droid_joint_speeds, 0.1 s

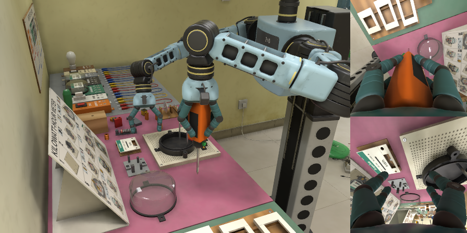R joints 78 9 -86 57 -84 68 44, 562 50 79, 0 41 -91, -100 -1 0, 80, tips 19 -48 131, 19 48 131, -19 48 131, -19 -48 131. L joints 99 77 -80 103 -84 107 22, 431 393 258, 0 0 -100, 100 -9 0, 19, tips 19 18 130, 19 -18 130, -19 -17 130, -19 17 130. Torso joints 680. Base. Camera 557 1023 612, -10 -89 -45, -99 11 -1

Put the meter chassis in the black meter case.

[0.00, -0.06, 0.00, -0.09, 0.01, 0.01, -0.04, 0.28, 0.000, 0.000, 0.000, 0.000, 0.000, 0.000, 0.000, 0.000, 0.000, 0.000, 0.000, 0.000, -0.01, -0.02, -0.01, -0.05, -0.01, -0.01, -0.04, 0.96, 0.000, 0.000, 0.000, 0.000, 0.000, 0.000, 0.000, 0.000, 0.000, 0.000, 0.000, 0.000, 0.000, 0.084, 0.007, 0.32]
